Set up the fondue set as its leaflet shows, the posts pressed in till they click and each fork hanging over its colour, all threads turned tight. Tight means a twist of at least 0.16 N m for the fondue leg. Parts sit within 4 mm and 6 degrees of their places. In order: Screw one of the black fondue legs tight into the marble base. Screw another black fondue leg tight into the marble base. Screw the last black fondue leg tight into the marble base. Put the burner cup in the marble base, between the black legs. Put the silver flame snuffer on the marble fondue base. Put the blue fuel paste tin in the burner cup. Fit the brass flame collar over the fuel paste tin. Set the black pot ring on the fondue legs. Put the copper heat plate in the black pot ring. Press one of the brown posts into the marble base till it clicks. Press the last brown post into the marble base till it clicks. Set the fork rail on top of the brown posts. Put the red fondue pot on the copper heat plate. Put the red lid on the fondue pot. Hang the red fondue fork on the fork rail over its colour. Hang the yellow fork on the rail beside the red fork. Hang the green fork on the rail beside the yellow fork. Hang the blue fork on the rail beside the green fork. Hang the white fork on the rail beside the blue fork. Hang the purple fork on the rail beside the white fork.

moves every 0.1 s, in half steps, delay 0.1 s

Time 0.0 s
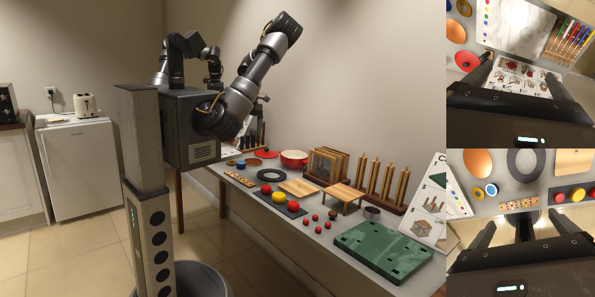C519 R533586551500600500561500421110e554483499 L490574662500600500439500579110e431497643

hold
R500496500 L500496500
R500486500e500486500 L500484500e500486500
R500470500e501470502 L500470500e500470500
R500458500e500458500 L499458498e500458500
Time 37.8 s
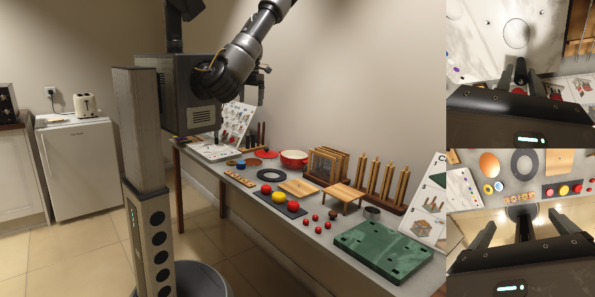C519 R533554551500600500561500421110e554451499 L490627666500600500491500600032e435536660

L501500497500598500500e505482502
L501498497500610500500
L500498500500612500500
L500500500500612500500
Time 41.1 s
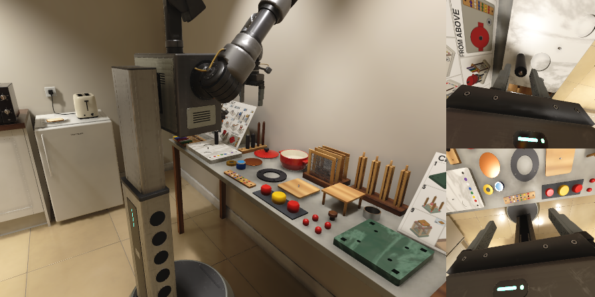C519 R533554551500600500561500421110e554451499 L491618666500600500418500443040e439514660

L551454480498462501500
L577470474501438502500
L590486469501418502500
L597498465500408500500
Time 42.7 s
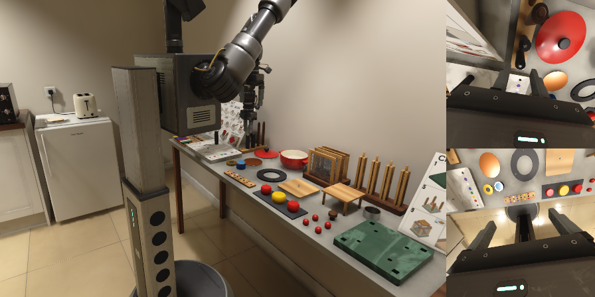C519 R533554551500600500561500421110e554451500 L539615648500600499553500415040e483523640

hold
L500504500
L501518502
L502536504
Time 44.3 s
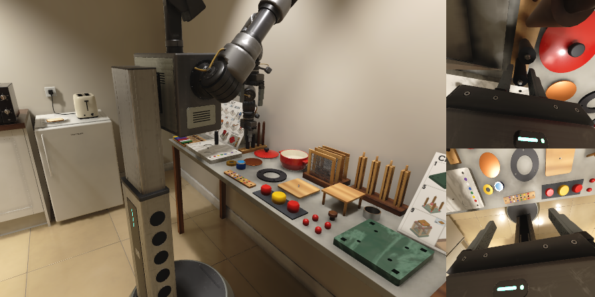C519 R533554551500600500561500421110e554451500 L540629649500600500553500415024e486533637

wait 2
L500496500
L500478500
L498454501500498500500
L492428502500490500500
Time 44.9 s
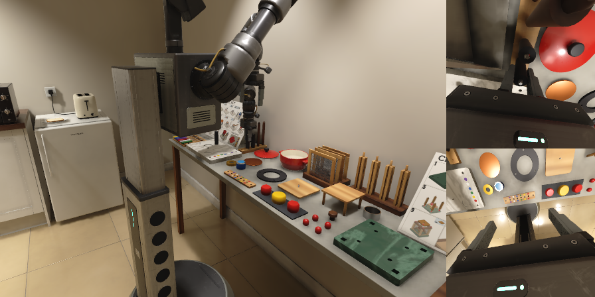C519 R533554551500600500561500421110e554451500 L540626649500600500553500415024e485530638

L479412504500480500500
L454404511500460500500e444424545
L422410516500442500500e421414552
L398428521498432501500e401430556
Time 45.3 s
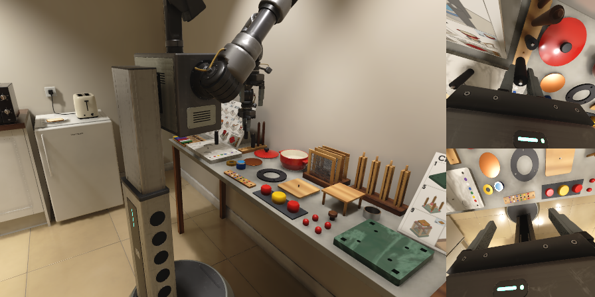C519 R533554551500600500561500421110e554451499 L533608650500600501570500428024e473515647

L384448524498428501500e388450554
L380464524498428501500e384464547
L375476524498426501500e383474539
L373486525498426501500e377484532
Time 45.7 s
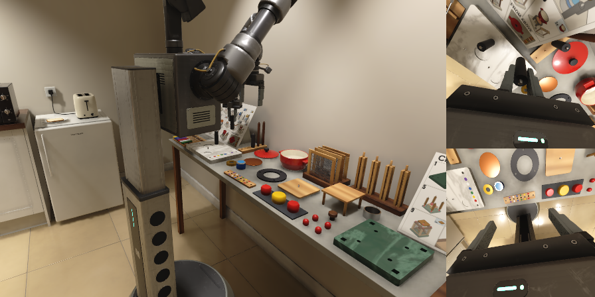C519 R533554551500600500561500421110e554451499 L509598655501600500596500473024e449506657

L373494525498426501500
L375508524498428501500
L380522524500428500500
L388550522501428502500
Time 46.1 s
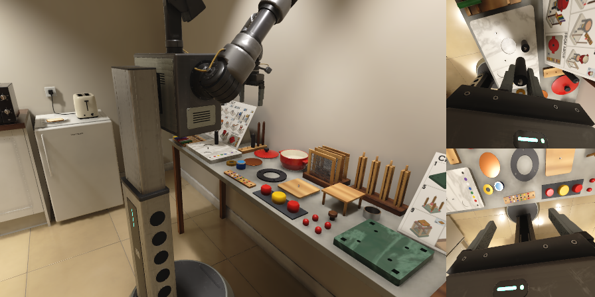C519 R533554551500600500561500421110e554451499 L483598661501600500596499526024e422509661

L406572519498430501500
L435586514498442501500
L463586508500456500500
L483570502501474502500
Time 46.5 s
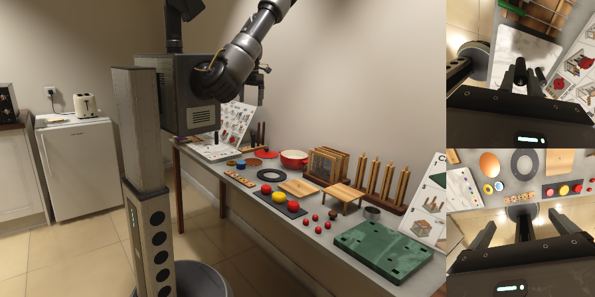C519 R532554551500600500561500421110e554451499 L465613664500600499574500567024e410519662

L494548501500488500500
L500522500
hold
hold
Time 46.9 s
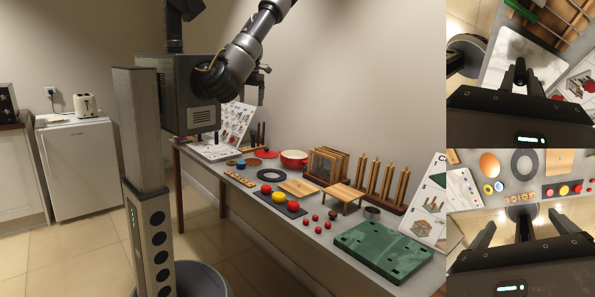C519 R533554551500600500561500421110e554451499 L464623665500600499568500573024e411523662

hold
hold
L502500499
hold
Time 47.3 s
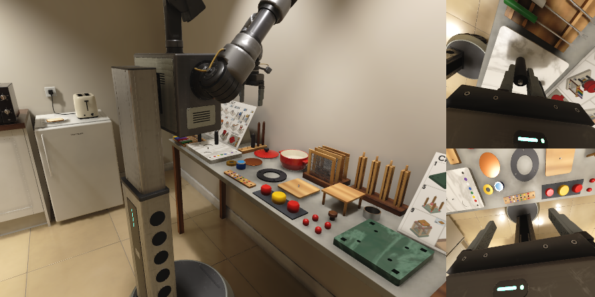C519 R533554551500600500561500421110e554451499 L464622665500600499568500573024e411523662

L501502502503500501500
L501506502
L501514502
L500518500
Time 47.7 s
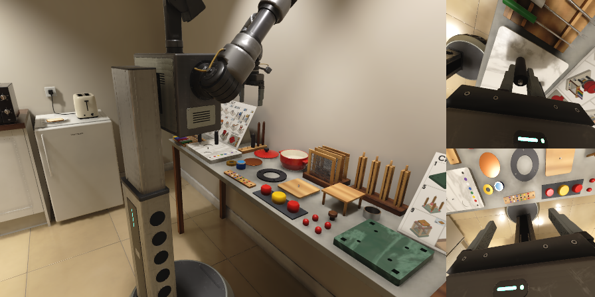C519 R533554551500600500561500421110e554451499 L464624665500600501568500573024e412524662

L499520498
L500514500
L500506500
hold
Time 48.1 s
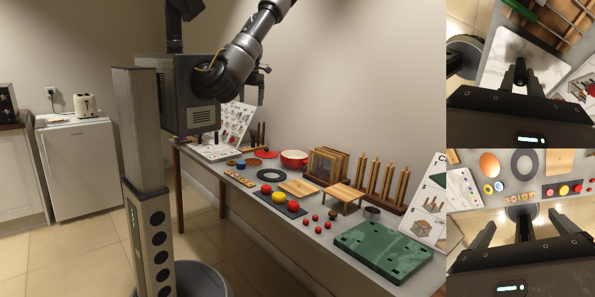C519 R533554551500600500561500421110e554451499 L464627665500600501568500573024e413525662

hold
L499504498500518500500
L499504498500542500500
L499504498500572500500e505494502
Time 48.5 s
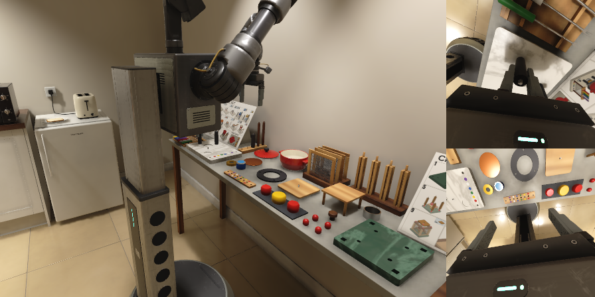C519 R533554551500600500561500421110e554451499 L464627665500600501578500563024e412525662

L499504498500596500500
L499504498500608500500
L499504498500608500500
L499504498500610500500
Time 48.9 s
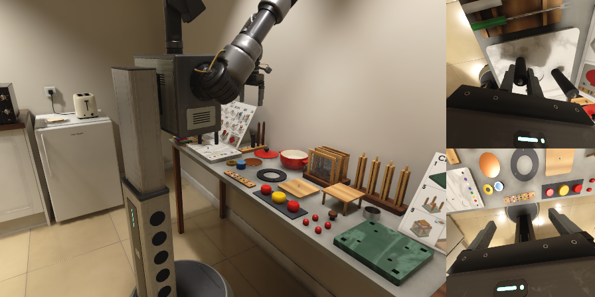C519 R533554551500600500561500421110e553451499 L464627665500600500600500494024e413523662

L499504498500610500500
L499504498500608500500
Re501500502 L499504498503610501500e497508499
L499504498503610501500
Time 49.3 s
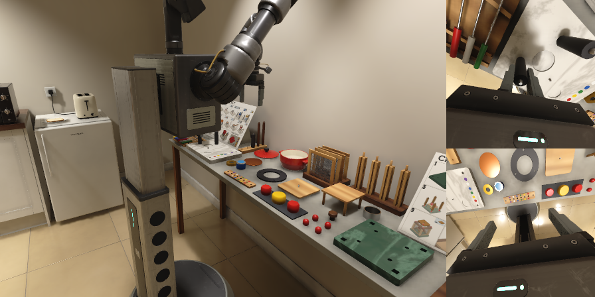C519 R533554551500600500561500421110e554451499 L464627665500600500566500424024e413523662

L499504498500608500500
L497504499501608502500
Re501500502 L497504499501610502500e497506499
L497502499501610502500
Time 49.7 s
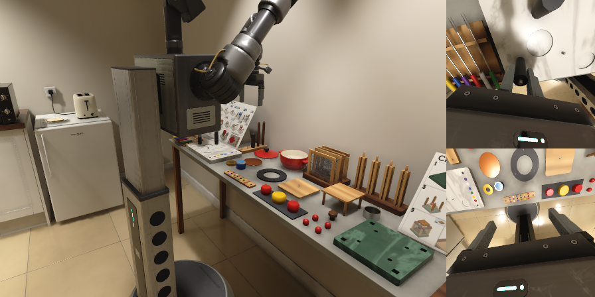C519 R533554551500600500561500421110e554451499 L464627665501600500493500400024e413523662

L497502499503610501500
L498502501503610501500
L498502501503610501500
L498502501503610501500
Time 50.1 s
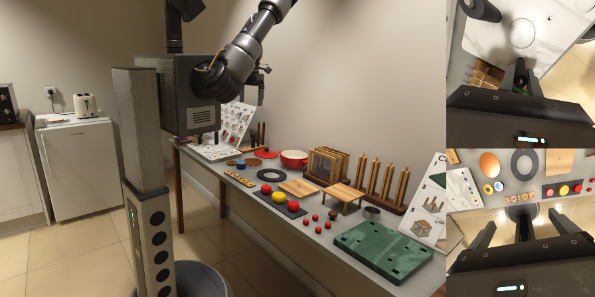C519 R533554551500600500561500421110e554451499 L464627665501600500423500436024e413523662

L498502501503602501500e509486500
L498502501503566501500
hold
hold
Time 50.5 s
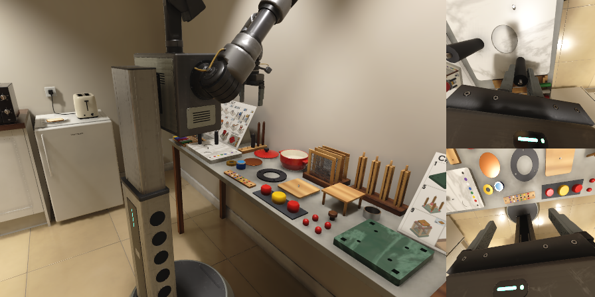C519 R533554551500600500561500421110e554451499 L464627665500600500402500480024e415521662

hold
L498504501502480499510
L498504501502456499508
L500502500502426499500
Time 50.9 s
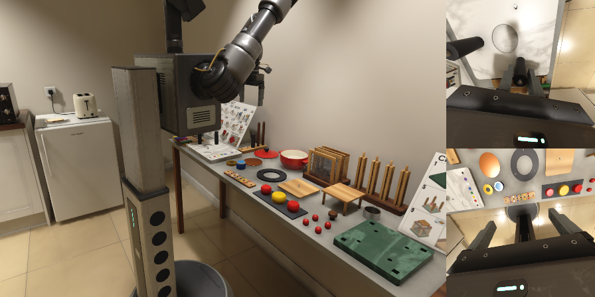C519 R533554551500600500561500421110e554451499 L464627665500600500406500465034e414522662

L502498499500404500500
L500498500500394500500
L500500500500392500500
L500500500500390500500e500506500
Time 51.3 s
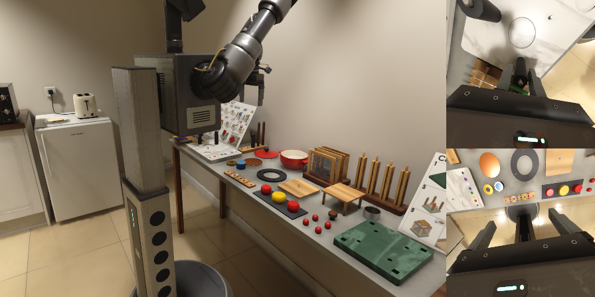C519 R533554551500600500561500421110e554451499 L464627665500600501454501411032e413524662

L500500500499388498500
L500500500499392498500
L499500498500390500500
L502498499500390500500e500506500
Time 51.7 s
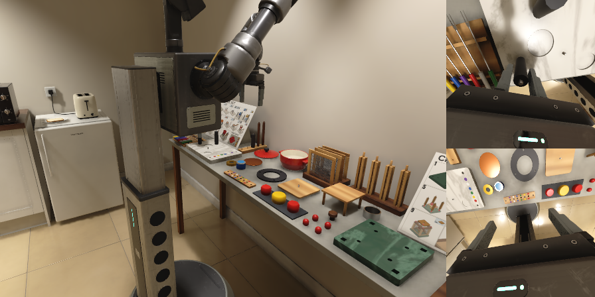C519 R533554551500600500561500421110e554451500 L464627665500600500533500406032e412526662

L502500499500388500500
L500500500500390500500
L500500500500392500500
L500500500500392500500e500504500
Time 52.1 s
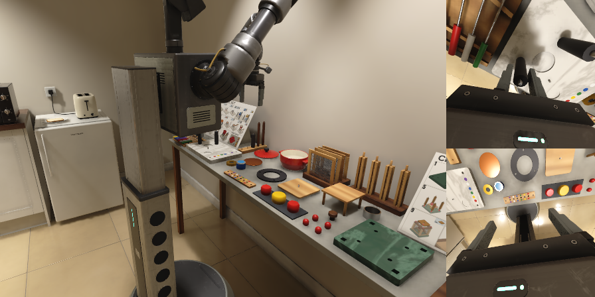C519 R533554551500600500561500421110e554451500 L464627665500600500591500459032e411528661

L500500500500390500500
L499500498500390500500
L499500498500390500500
L499500498499390498500
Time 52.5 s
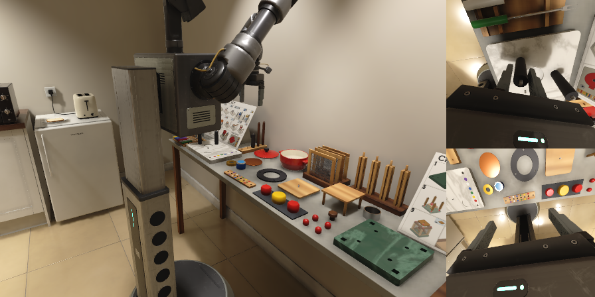C519 R533554551500600500561500421110e554451499 L464627665500600500592500538032e411529661

L500498500499390498500e500502500
L500500500500390500500
L500500500500392500500
L500500500500390500500
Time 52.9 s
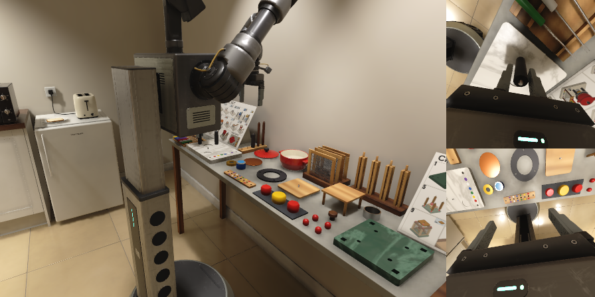C519 R533554551500600500561500421110e554451499 L464627665500600500537499593032e410531661

L500498500500390500500
L500500500500390500500e497504499
L500500500499390498500
L502500499499390498500
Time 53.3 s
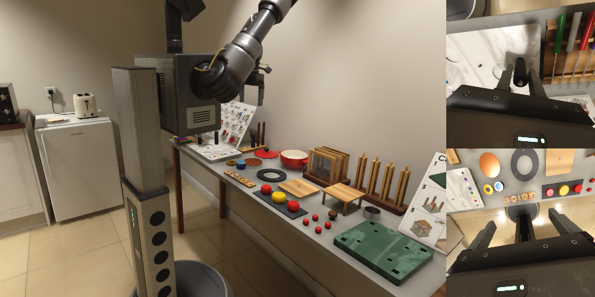C519 R533554551500600500561500421110e554451499 L464627665500600501458500591032e409532661

L499500498500390500500
L500500500500390500500e500502500
L500500500499400498500
L500498500499436498500
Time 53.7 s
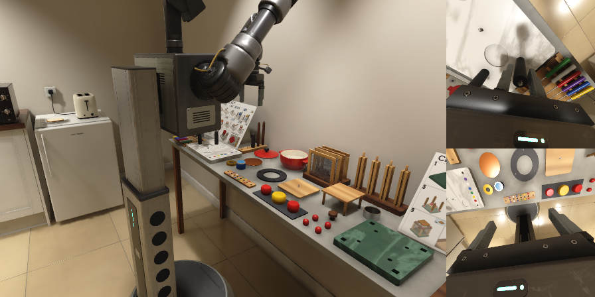C519 R533554551500600500561500421110e554451499 L464627665501600501406500534032e409533661

hold
hold
hold
L502500499500520500468
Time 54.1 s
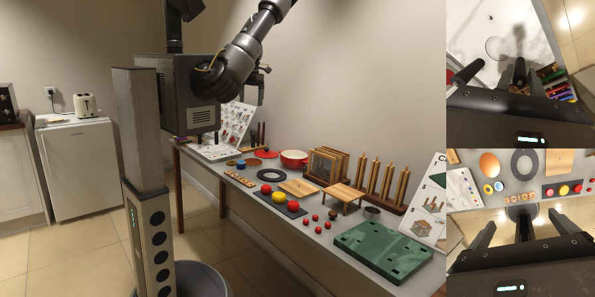C519 R533554551500600500561500421110e554451499 L464627665501600500403501524032e408534661

L502500499501542502500
L500500500501572502500
L500500500500596500500
L500500500500606500500e505492502
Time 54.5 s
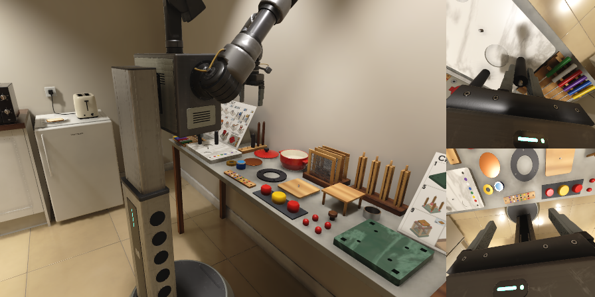C519 R533554551500600500561500421110e554451499 L464627665501600500425500567024e409533661

L500500500501608502500
L500500500501610502500
L500500500501610502500
L500500500503610501500e505490502
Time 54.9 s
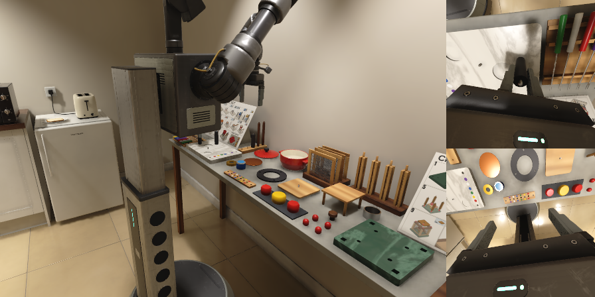C519 R533554551500600500561500421110e554451499 L464627665501600500496500600024e409532661

L500500500503610501500
L500498500503610501500
L500498500503610501500
L500498500503610501500e505488502
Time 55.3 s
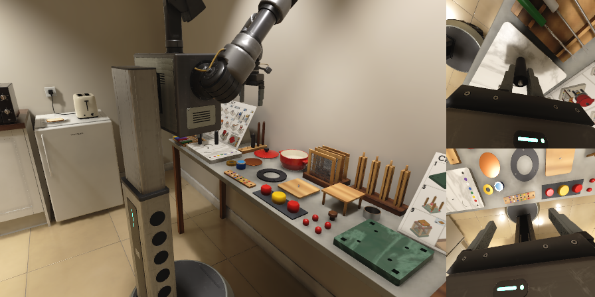C519 R533554551500600500561500421110e554451499 L464627665500600500569500573024e410530661

L500498500503610501500
L500498500503608501500
L500498500502608499500
L500498500502610499500
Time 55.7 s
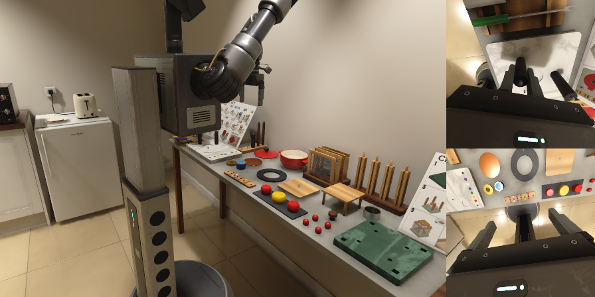C519 R533554551500600500561500421110e554451500 L464627665500600500600500501024e411529661

L500498500502608499500e505488502
L500498500502610499500
L500498500502610499500
L500498500502608499500
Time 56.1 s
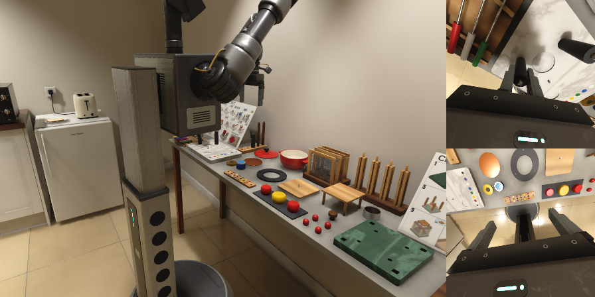C519 R533554551500600500561500421110e554451499 L464627665500600500570500429024e412527662

L500498500502610499500
L500498500502610499500e503486501
L500498500502610499500
L500498500502610499500
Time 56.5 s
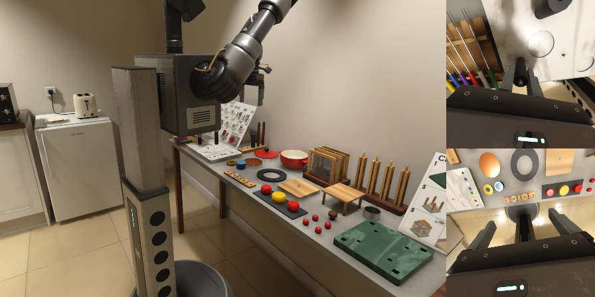C519 R533554551500600500561500421110e554451499 L464628665500600500497500400024e413525662

L500498500502608499500
L500498500502608499500
L500498500502606499500e505486502
L500498500502610499500
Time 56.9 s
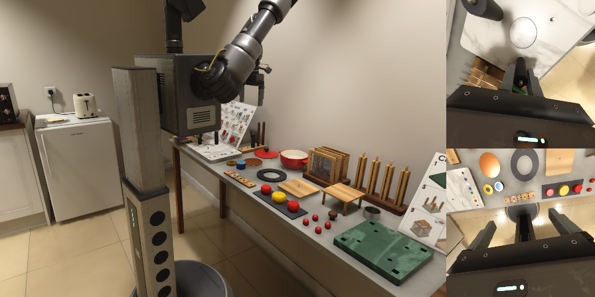C519 R533554551500600500561500421110e554451499 L464628665500600500427500432024e414523662

L500498500500602500500
L500498500500564500500
hold
L500498500500504500500
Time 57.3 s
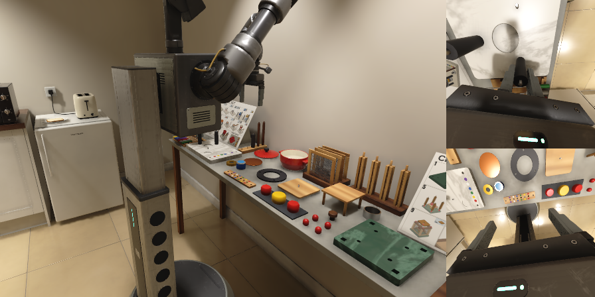C519 R533554551500600500561500421110e554451499 L464628665500600500403500474024e415522662

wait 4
L500496500
hold
hold
L500496500502480499510
L500496500502458499508
L499496498499428498500
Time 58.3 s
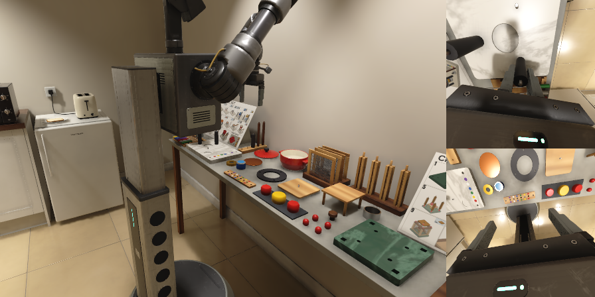C519 R533554551500600500561500421110e554451499 L464627665500600501406501465034e414522662

L499500498499404498500
L497502499500394500500e498506501
L500500500500392500500
L502498499499392498500
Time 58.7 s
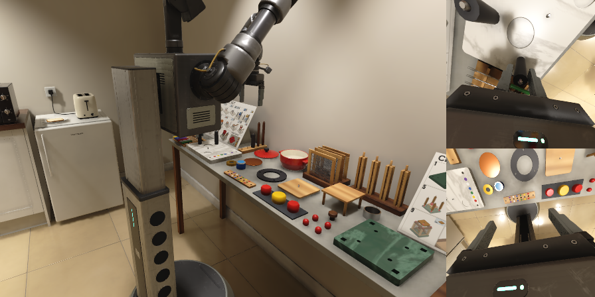C519 R533554551500600500561500421110e554452499 L464627665500600501449501414032e413524662

L499498498499390498500
L497500499499390498500
L500500500500392500500e497504499
L502500499500392500500
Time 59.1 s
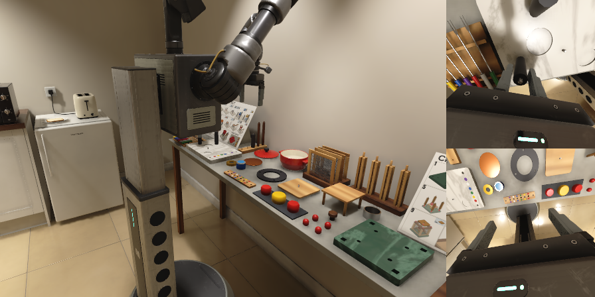C519 R533554551500600500561500421110e554451499 L463627665501600501527501404032e411526662

L502500499500392500500
L500502500499390498500
L500500500499392498500e500504500
L499500498500392500500
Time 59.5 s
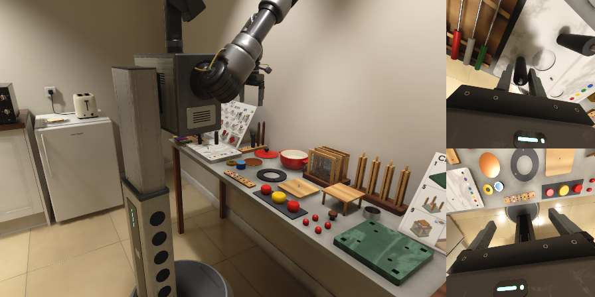C519 R533554551500600500561500421110e554451500 L464627665501600501588500453032e411527661

L500498500500392500500
L500500500499390498500
L500500500499392498500
L499500498500390500500e500504500
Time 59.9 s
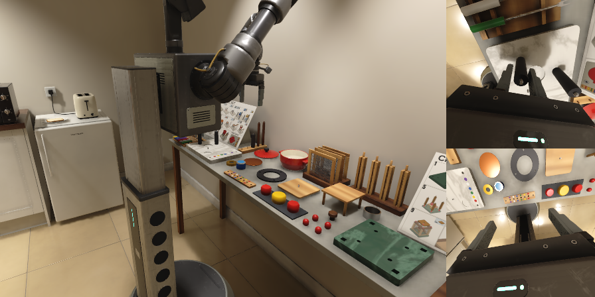C519 R533554551500600500561500421110e554451500 L464627665501600501595499531032e410529661

L500500500500392500500
L502498499500392500500
L500498500499392498500
L500500500499392498500
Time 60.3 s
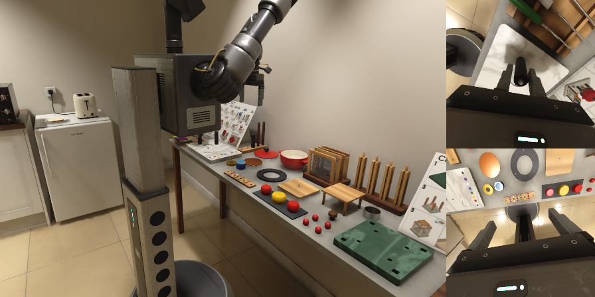C519 R533554551500600500561500421110e554451499 L464627665500600501544499590032e409531661

L500500500497392499500e500500500
L500500500498390501500
L500500500500390500500
L499500498500392500500
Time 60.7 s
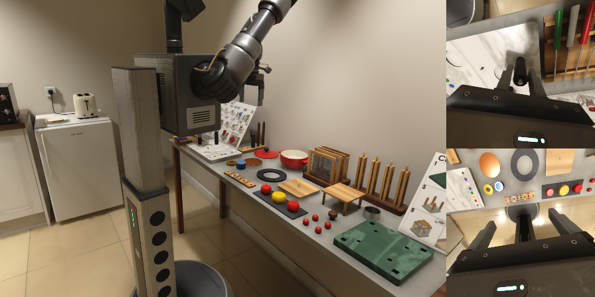C519 R533554551500600500561500421110e554451499 L464627665500600500466500594032e409532661

L499500498500392500500
L500500500499392498500
L500500500499400498500e497502499
L500498500500434500500
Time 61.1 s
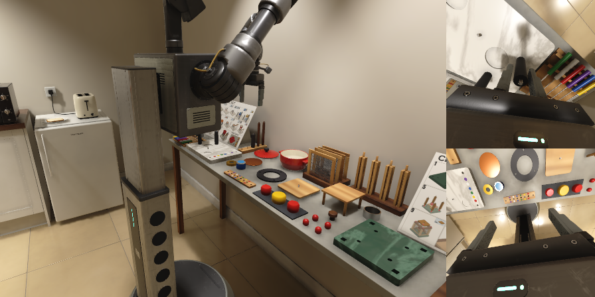C519 R533554551500600500561500421110e554451499 L464627665501600501409500542032e408533661

hold
hold
hold
L500500500500520500468
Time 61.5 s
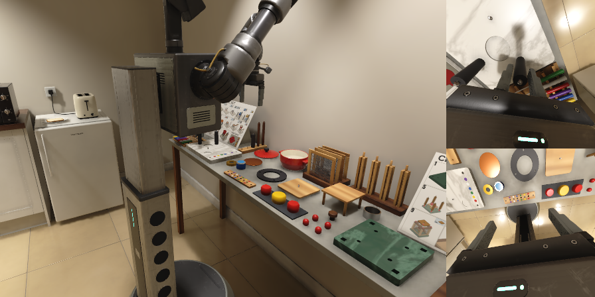C519 R533554551500600500561500421110e554451500 L464627665500600501403500524032e409533661

L500500500500542500500
L500500500500572500500
L500500500500596500500
L500500500500608500500e501488502
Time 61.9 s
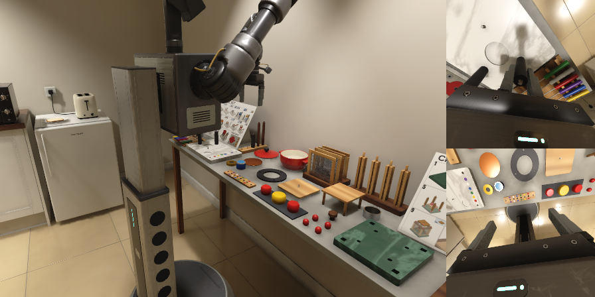C519 R533554551500600500561500421110e554451500 L464627665500600500419500559024e409533661

L500500500501608502500
L500500500501610502500
L500498500500608500500
L500498500503608501500
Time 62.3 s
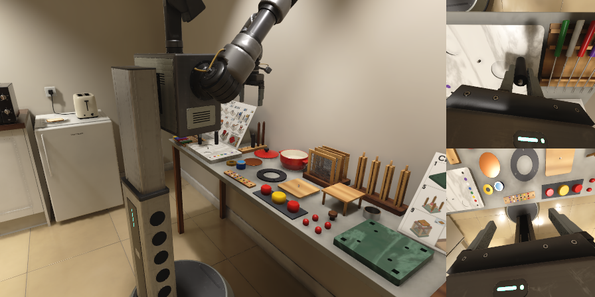C519 R533554551500600500561500421110e554451499 L464627665500600500486500599024e409531661

L500498500503610501500e505488502
L500498500503610501500
L500498500503608501500
L500498500503610501500
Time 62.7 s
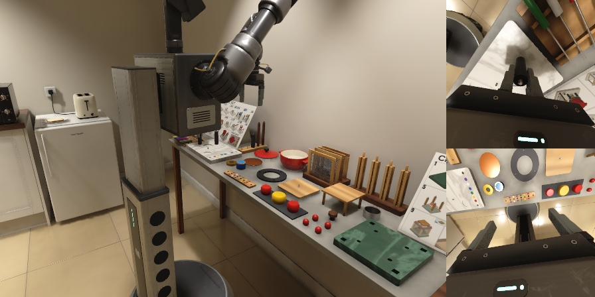C519 R533554551500600500561500421110e554451499 L464627665500600500562500579024e410530661

L499498498502608499500
L499498498502608499500e505490502
L499498498502610499500
L499498498502610499500
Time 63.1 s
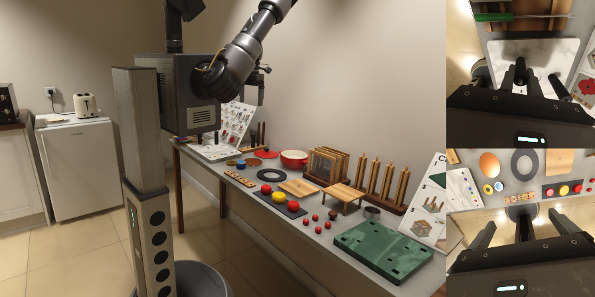C519 R533554551500600500561500421110e554451499 L464627665500600500599500511024e411528661

L499498498502610499500
L499498498502610499500
L499498498502610499500e505486502
L499498498500610500500
